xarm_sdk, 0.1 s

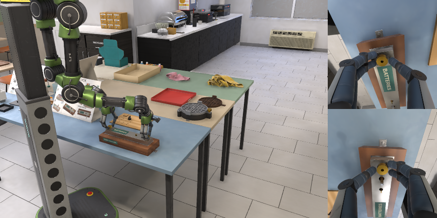R 383 -334 92, -1 -1 -100, -85 -52 1, 26, tips 0 -22 145, 12 20 146, -12 21 146. L 270 -77 91, -1 0 -100, 99 13 -1, 26, tips 0 23 145, 12 -20 146, -12 -20 146. Base. Camera -406 -1579 902, 54 74 -40, 80 -60 -2
right.set_servo_cartesian([382.6, -334.2, 92.2, 179.3, -0.3, -58.5])
right.set_gripper_position(173)
right.move_thumb(0.0, -22.5, 144.5)
right.move_index(11.5, 19.6, 145.6)
right.move_middle(-11.5, 20.9, 146.3)
left.set_servo_cartesian([270.4, -76.8, 90.6, -179.7, 0.2, 97.3])
left.set_gripper_position(175)
left.move_thumb(0.0, 22.7, 144.8)
left.move_index(11.5, -20.4, 146.2)
left.move_middle(-11.5, -20.3, 146.2)
base.move(0.0, 0.0, 0.0)

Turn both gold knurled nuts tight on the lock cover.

right.set_servo_cartesian([383.4, -333.4, 92.5, 179.9, -0.2, -21.2])
right.set_gripper_position(192)
right.move_thumb(0.0, -23.0, 145.0)
right.move_index(11.5, 22.6, 146.6)
right.move_middle(-11.5, 22.4, 146.4)
left.set_servo_cartesian([270.9, -77.1, 91.5, -180.0, 0.1, 134.7])
left.set_gripper_position(190)
left.move_thumb(0.0, 23.1, 144.8)
left.move_index(11.5, -21.5, 146.2)
left.move_middle(-11.5, -21.4, 146.2)
base.move(0.1, -0.1, 0.0)
